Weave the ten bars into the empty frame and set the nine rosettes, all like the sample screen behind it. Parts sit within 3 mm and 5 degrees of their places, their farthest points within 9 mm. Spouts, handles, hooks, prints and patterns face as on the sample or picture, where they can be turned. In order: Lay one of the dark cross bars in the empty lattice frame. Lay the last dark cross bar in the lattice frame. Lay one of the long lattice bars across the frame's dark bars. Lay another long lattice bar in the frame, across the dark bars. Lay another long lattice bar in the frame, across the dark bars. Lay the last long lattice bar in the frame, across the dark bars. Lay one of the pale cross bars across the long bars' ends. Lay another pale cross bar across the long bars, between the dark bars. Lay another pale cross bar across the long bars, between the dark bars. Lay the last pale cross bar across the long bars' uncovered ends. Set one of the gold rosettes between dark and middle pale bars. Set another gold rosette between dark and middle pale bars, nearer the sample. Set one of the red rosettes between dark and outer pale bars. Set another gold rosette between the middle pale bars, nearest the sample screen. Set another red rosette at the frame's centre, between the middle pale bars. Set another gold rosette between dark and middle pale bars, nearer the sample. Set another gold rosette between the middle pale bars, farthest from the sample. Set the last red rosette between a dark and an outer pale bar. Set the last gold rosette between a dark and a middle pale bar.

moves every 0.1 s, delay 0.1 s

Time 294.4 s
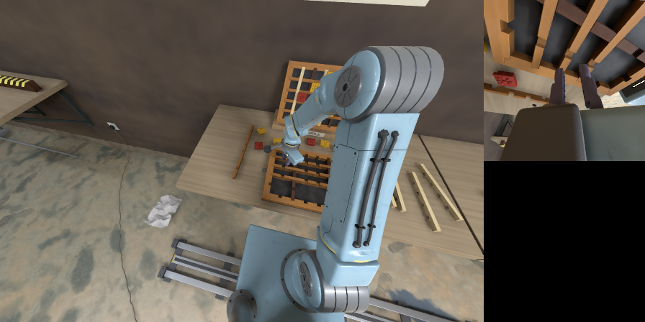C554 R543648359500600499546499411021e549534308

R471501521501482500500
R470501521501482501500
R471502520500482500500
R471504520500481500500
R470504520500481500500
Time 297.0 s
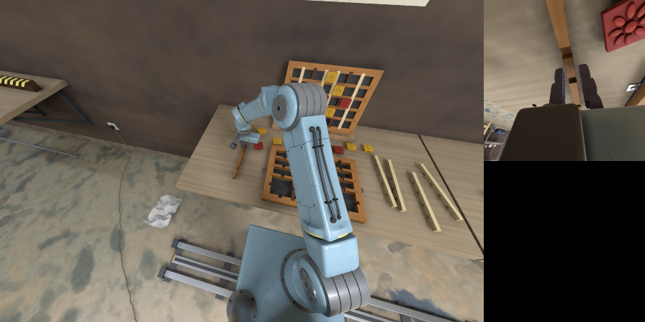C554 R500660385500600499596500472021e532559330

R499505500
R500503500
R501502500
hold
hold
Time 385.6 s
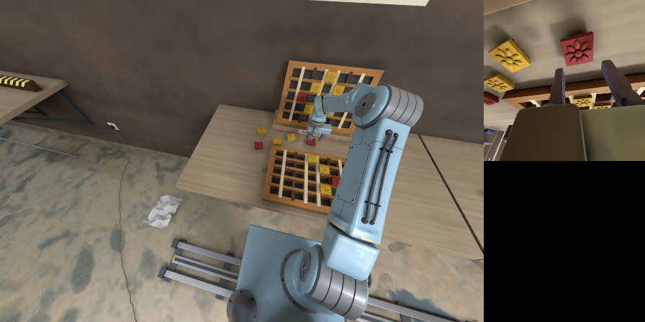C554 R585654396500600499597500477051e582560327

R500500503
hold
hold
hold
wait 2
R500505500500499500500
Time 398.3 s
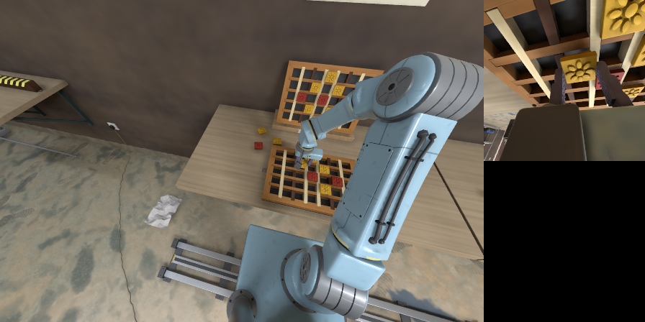C554 R563653357500600499597500476043e571537308

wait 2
R500503500
R500506500499501500500
R500506500
R500505500
R500505500
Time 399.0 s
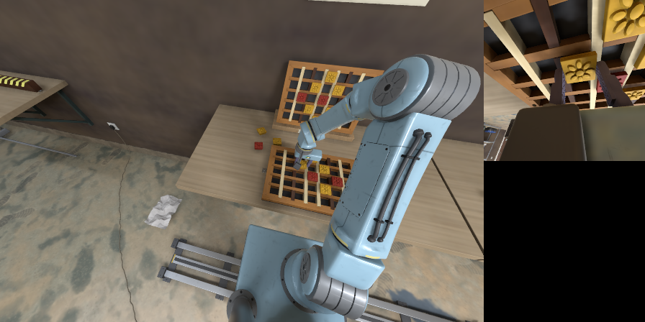C554 R563655357500600498597500475043e571538310

R500506500
R500506500
R500506500
R500505500
R500505500499500500500
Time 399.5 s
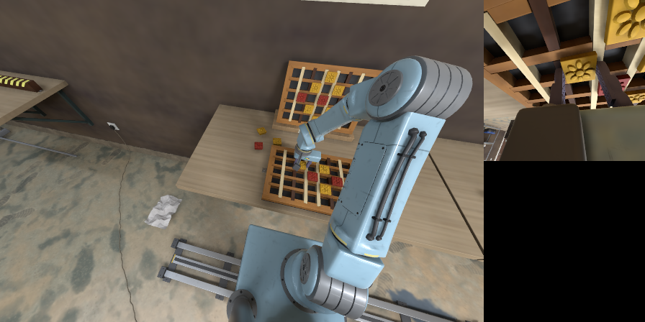C554 R563657357501600498597499475043e571539311

R500504500
R500502500
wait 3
R500502500500500500510
R500502500500500500508
hold
hold
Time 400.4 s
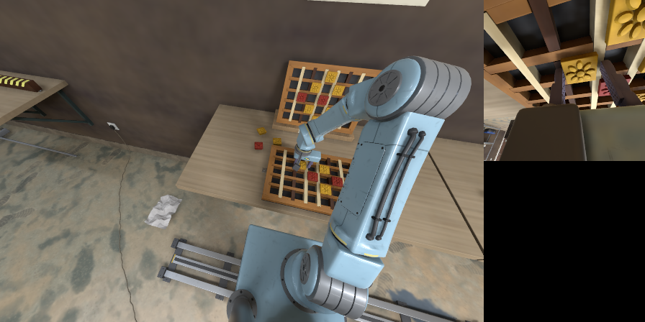C554 R563657357500600498597499475051e571539311

R500500500
R498499500
R497496501
R498492501
R497488505499499500500
R494484512499498500500
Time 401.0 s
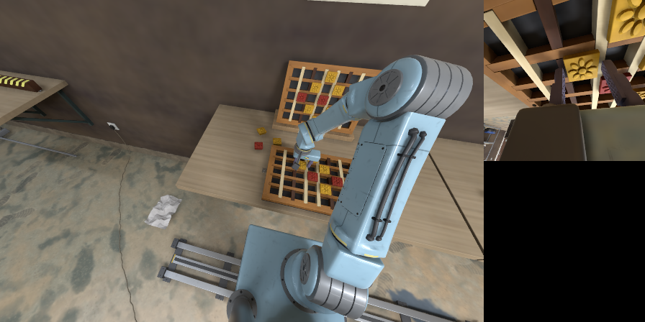C554 R562655357501600498597499475051e570538310

R488485523498497501500
R482491533496495501500
R479498540495494501500
R477501542495494501500
R477503542496495501500
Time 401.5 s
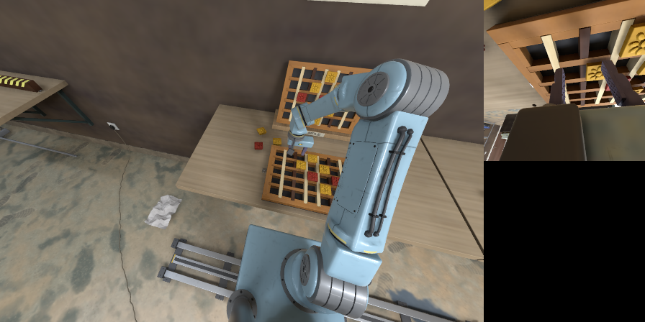C554 R553650373499600491599499483051e567546320

R477506542496495501500
R480508537496495501500
R483508531497495501500
R487507524498496500500
R491505517499498500500
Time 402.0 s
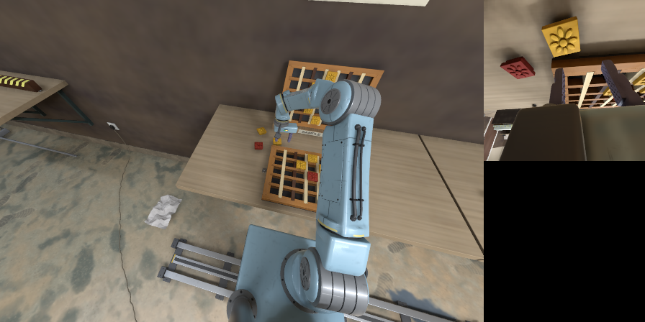C554 R543653392499599484600500492051e561560332

R495503510499499500500
R498501506
R498501504
hold
hold
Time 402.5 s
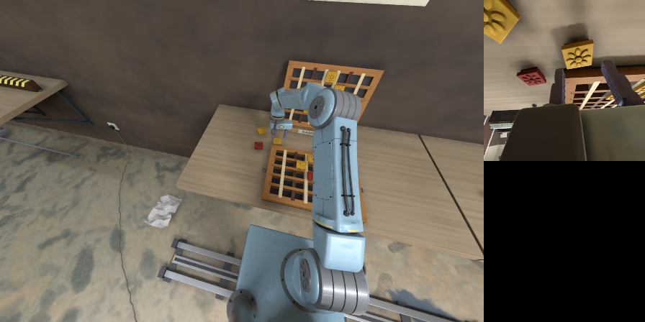C554 R540654398499598482600500494051e558566336

hold
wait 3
R500505499
R500510499500501500500
R500513500
R500513500
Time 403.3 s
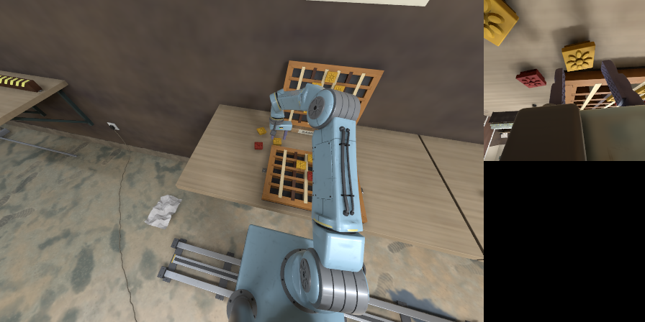C554 R540656397499598482600500494051e558567337

R500509500e505506503
R500505500e505504502
R500503500e501502501
R500502500
hold
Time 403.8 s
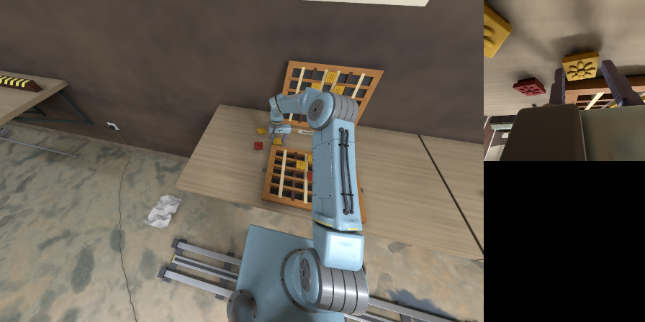C554 R540661397499598482600500493051e560570338

R500500500500500500460
R500500500500500500460
R500500500500500500460
R500500500500500500490
R500499500500500500490
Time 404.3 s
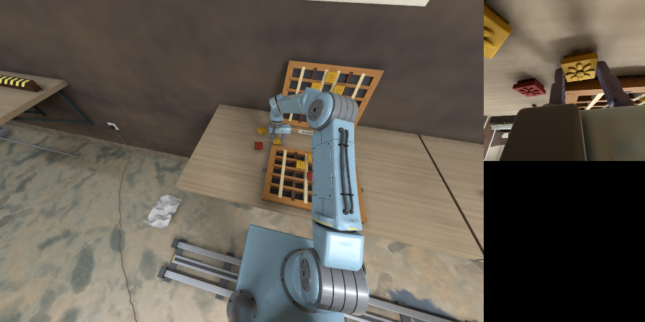C554 R540661397499598482600500493043e560570338

R500495500500500500490
R500488500
R501478498
R502471493
R506473482500501500500
